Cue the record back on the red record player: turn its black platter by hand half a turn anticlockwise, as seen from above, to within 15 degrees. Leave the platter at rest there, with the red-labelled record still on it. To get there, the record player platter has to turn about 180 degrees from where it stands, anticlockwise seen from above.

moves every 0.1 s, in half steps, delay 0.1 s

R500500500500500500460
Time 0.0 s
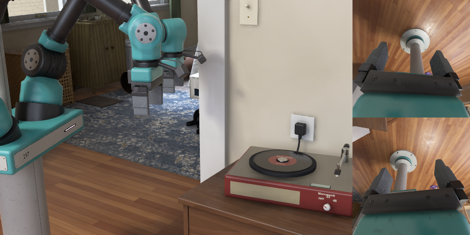C517 R479587560500600500471500404094 L494601672500600500470500405094

R510502505499500498460
R524504516499498496460
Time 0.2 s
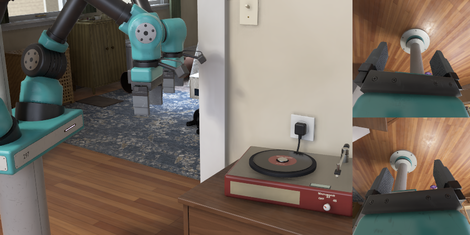C517 R479587560500600500471500404084 L494601672500600500470500405094

R547506530498498492460
R570510546498496488460
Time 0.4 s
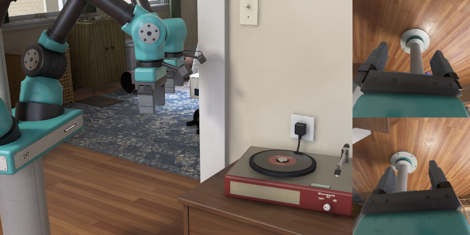C517 R482588562502600499472500404066 L494601672500600500470500405094

R583514554498496486460
R591516558497496484460
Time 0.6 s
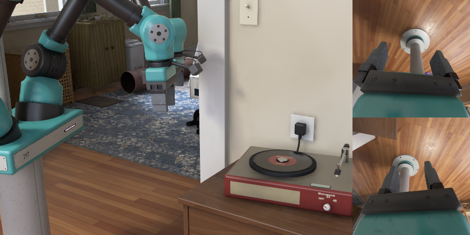C517 R491589568507600499473501404054 L494601672500600500470500405094

R593518560497494484460
R596520561497494484460
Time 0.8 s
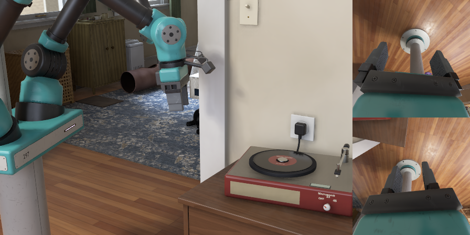C517 R501591574513599498475501403040 L494601672500600500470500405094

R596520561497494482465
R593522560497496482500
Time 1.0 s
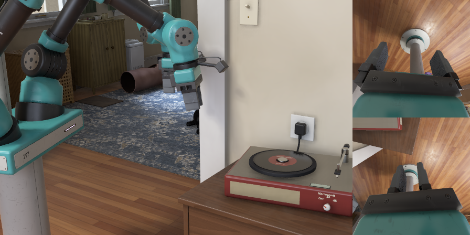C517 R514594583520598497477501403017 L494601672500600500470500405094

R593526560497496482500
R593528560497496482500
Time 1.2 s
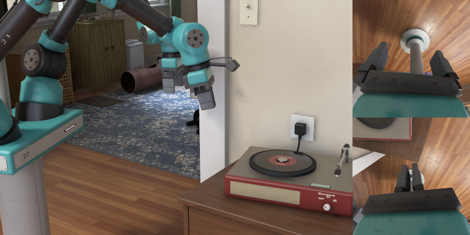C517 R522596588525597496478502402004 L494601672500600500470500405094

R593530560497494482500
R591532558497494484500
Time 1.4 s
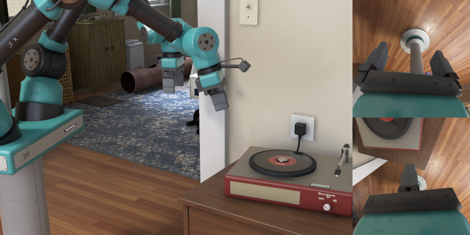C517 R534600596532595495481502402000 L494601672500600500470500405094

R591534558497494484500
R590536556497496482500
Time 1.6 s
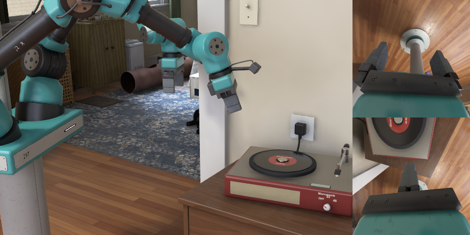C517 R544604603538593495483502401000 L494601672500600500470500405094

R590540554497496482500
R588542557497494482500
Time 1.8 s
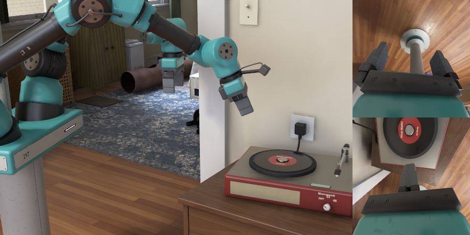C517 R552607607542591495484502401000 L494601672500600500470500405094

R585546554497494482500
R582552550497496484500
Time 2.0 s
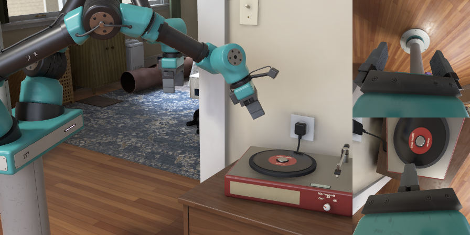C517 R561612613548588495487501401000 L494601672500600500470500405094

R572554543497496484500
R559554536496496487500
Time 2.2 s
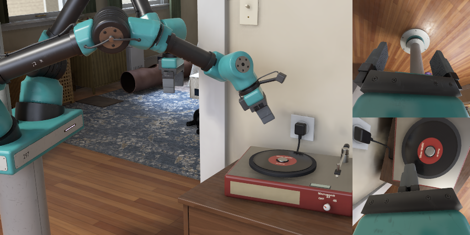C517 R571619620554584495489501401000 L494601672500600500470500405094

R540544523497498489500
R523534514500498492500
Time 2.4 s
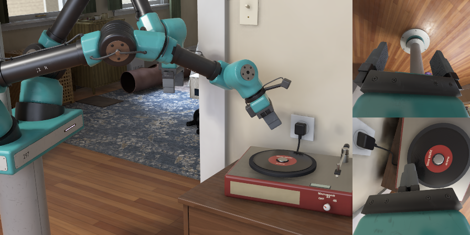C517 R576624623557582494490500401000 L494601672500600500470500405094

R509520503
hold
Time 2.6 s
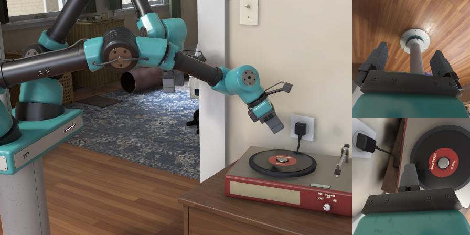C517 R577627624558581495490500400000 L494601672500600500470500405094

hold
R505510503
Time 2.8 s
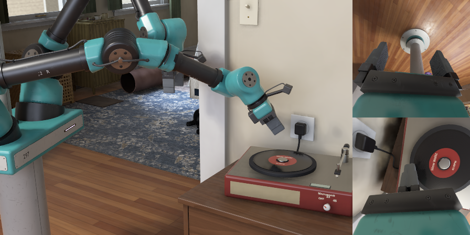C517 R577627624558581495490500400000 L494601672500600500470500405094

R509524508
R510536512498500499500
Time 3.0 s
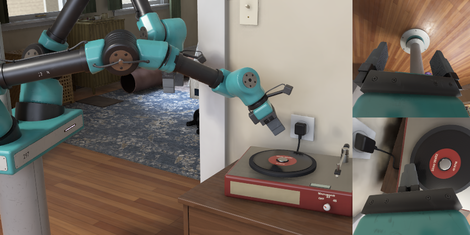C517 R578629624558581495490500400000 L494601672500600500470500405094

R510538512
R509542510
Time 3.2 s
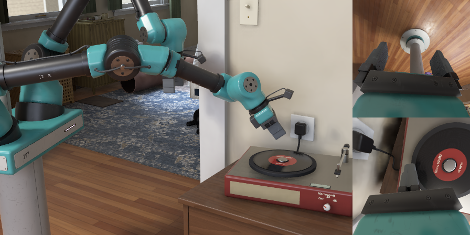C517 R579634626559581494490499400000 L494601672500600500470500405094

R506540506
R503530503
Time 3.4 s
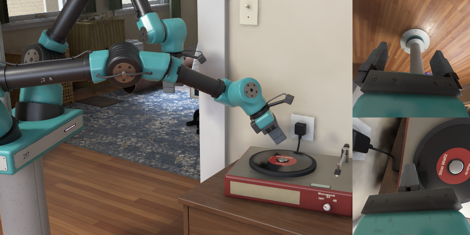C517 R580638626559581494490499400000 L494601672500600500470500405094

R502518501
R500510500
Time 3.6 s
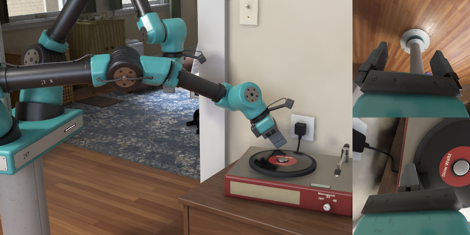C517 R580640627559581494490499400000 L494601672500600500470500405094

hold
hold
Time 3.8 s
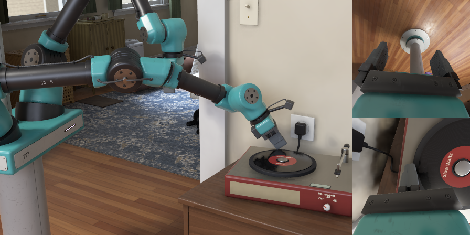C517 R580640627559581494490499400000 L494601672500600500470500405094

hold
R498504499
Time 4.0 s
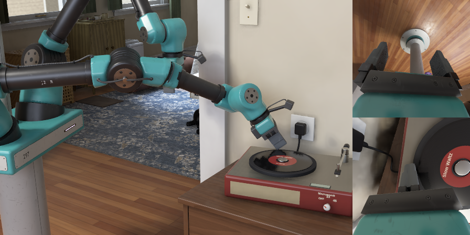C517 R580640627559581494490499400000 L494601672500600500470500405094

R492506500501500504500
R481506499500500508500
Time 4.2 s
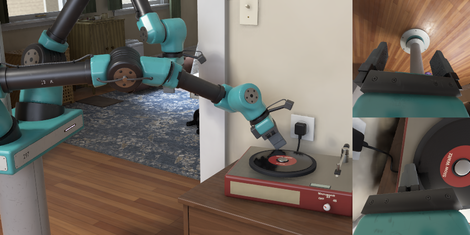C517 R580640627559581494491499400000 L494601672500600500470500405094

R468508497501500510500
R458508494502500514500
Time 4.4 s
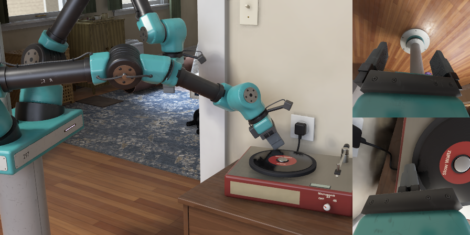C517 R577640627556583494491499400000 L494601672500600500470500405094

R450510488501500518500
R447510478501500518500
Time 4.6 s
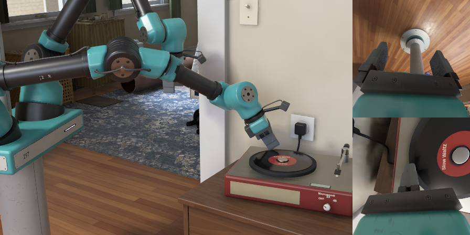C517 R571641625550586495491499400000 L494601672500600500470500405094

R447510470501500516500
R450510461503500516500
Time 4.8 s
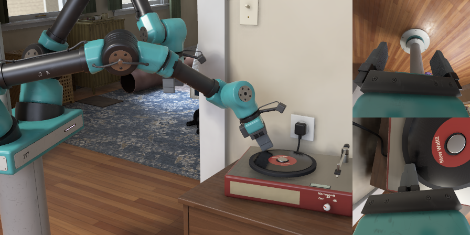C517 R565641622545589495491499400000 L494601672500600500470500405094

R456510453502500514500
R464510444501500510500
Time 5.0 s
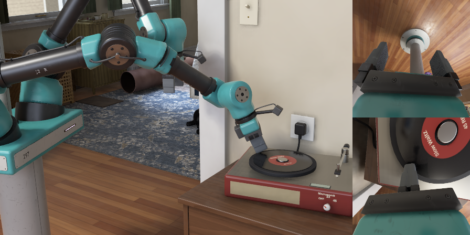C517 R562641619541591496491500400000 L494601672500600500470500405094

R471508438500500508500
R480508427
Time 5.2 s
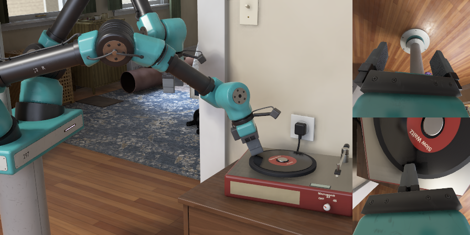C517 R557641611537593497491500400000 L494601672500600500470500405094

R491506421
R500506418
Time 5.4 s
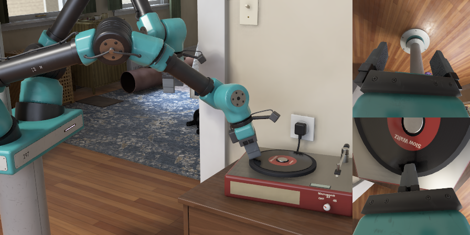C517 R555641603536593496491500400000 L494601672500600500470500405094

R507506425499500496500
R515504431500500494500
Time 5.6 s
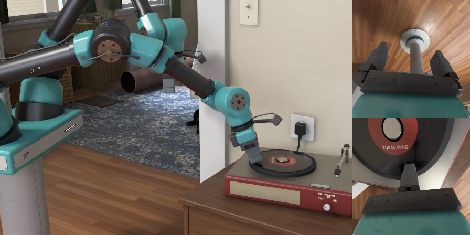C517 R556641597537593496491500400000 L494601672500600500470500405094

R521504437500500492500
R529504445498500488500
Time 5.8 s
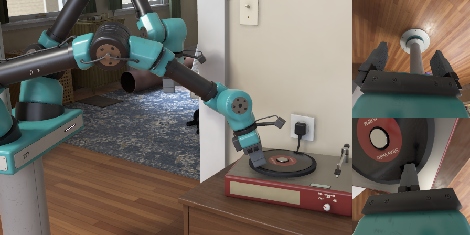C517 R558641589539592497491500400000 L494601672500600500470500405094

R536504452498502486500
R542504458497500484500
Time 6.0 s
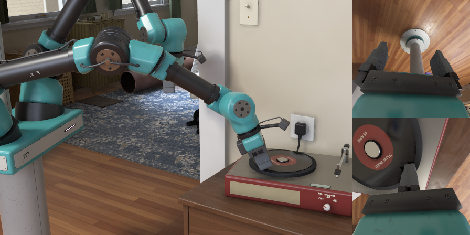C517 R561641584544590496491500400000 L494601672500600500470500405094

R546504465497500484500
R546502473497500484500
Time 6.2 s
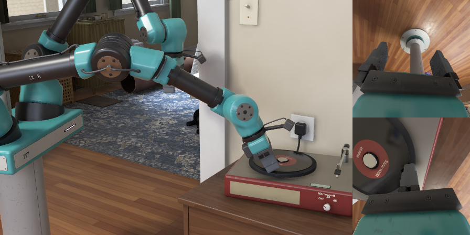C517 R567641579550586495491500400000 L494601672500600500470500405094

R543502483497500484500
R537502491498500488500
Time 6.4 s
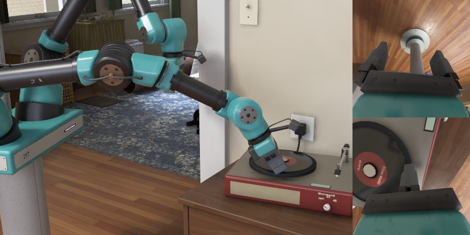C517 R572640577555583495491500400000 L494601672500600500470500405094

R526500496500500492500
R515502500498500494500
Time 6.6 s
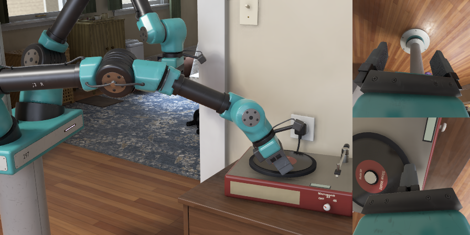C517 R574640576557582494491500400000 L494601672500600500470500405094

hold
R501502502
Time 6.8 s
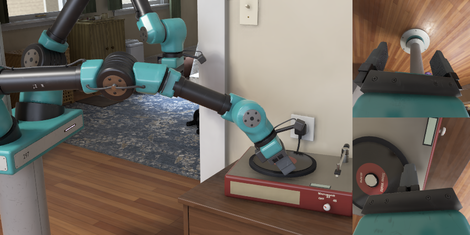C517 R575640576559581494491499400000 L494601672500600500470500405094

hold
R501502502
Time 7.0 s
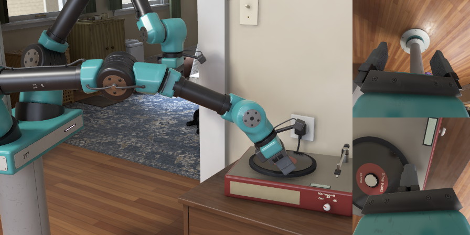C517 R575640576559581494491499400000 L494601672500600500470500405094

R500492500
R501478502
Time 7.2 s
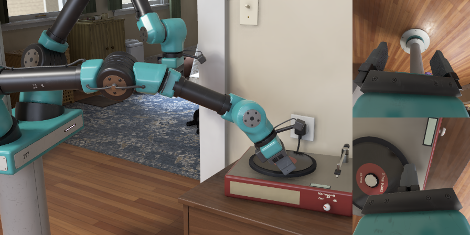C517 R575640576559581494491499400000 L494601672500600500470500405094

R499452502502500499540
R492428502502500499540
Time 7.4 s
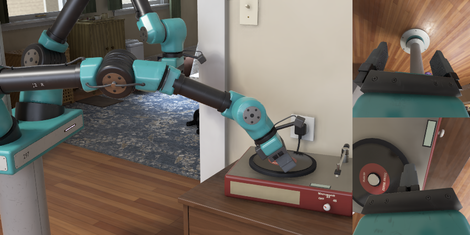C517 R575635576559581494491500400000 L494601672500600500470500405094

R480412502500500500540
R461416503498500501540
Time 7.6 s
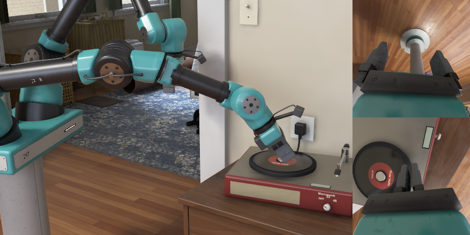C517 R573626576559580494491500400017 L494601672500600500470500405094

R445426504500500500540
R430440504500500500540
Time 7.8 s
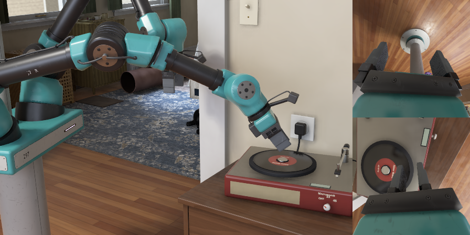C517 R567617577559580494491499400035 L494601672500600500470500405094

R433458506500500500540
R445474506501500502540
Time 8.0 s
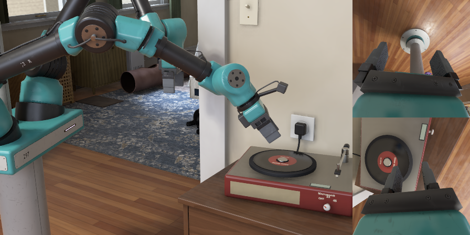C517 R561613577559580494491499400049 L494601672500600500470500405094

R468488504501500502540
R486496502
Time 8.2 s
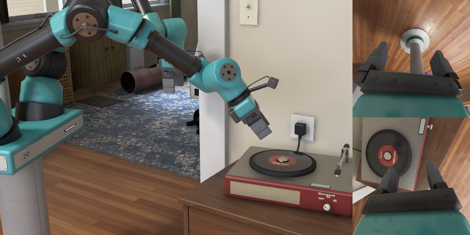C517 R556611578559581494491499400067 L494601672500600500470500405094

hold
hold
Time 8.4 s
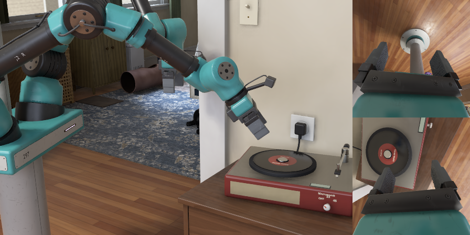C517 R555611578559581494491499400089 L494601672500600500470500405094

hold
hold
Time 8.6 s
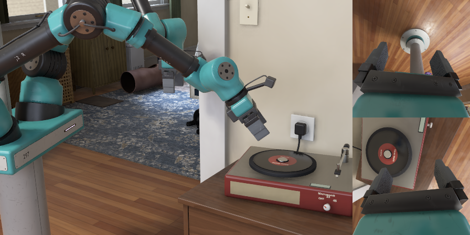C517 R555611578559581494491499400093 L494601672500600500470500405094

hold
hold
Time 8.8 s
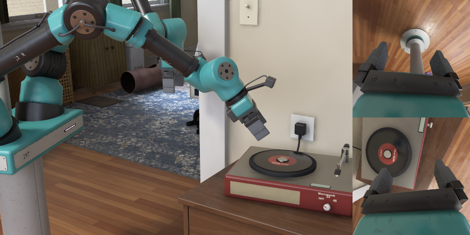C517 R555611578559581494491499400093 L494601672500600500470500405094

hold
hold
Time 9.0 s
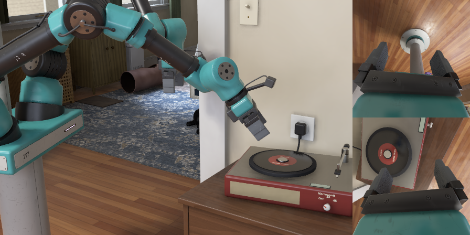C517 R555611578559581494491499400093 L494601672500600500470500405094

hold
hold
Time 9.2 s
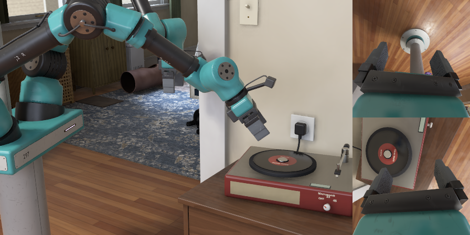C517 R555611578559581494491499400093 L494601672500600500470500405094

done
